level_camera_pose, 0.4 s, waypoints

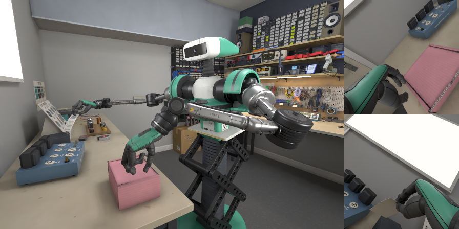R -596 164 1005, -48 66 -58, -43 -75 -50, 0, tips 15 39 124, 23 49 125, 7 51 125, -10 42 56, -22 41 51. L -101 247 471, -5 100 -1, 98 5 18, 21, tips 15 -29 124, 23 -65 125, 6 -65 126, -10 -40 66, -22 -39 59. Base. Camera 371, 0 17 99, 100 1 0
R351541501452566442457425450000t500500500i500500500m500500500r500500500l500500500 L475562368495600499598505518021t500500500i500500500m500500500r500500500l500500500 B500500500

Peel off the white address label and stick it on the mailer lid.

R367538481469563429472423443000t501509497i498494498m499496498 Lm500499499l500499499
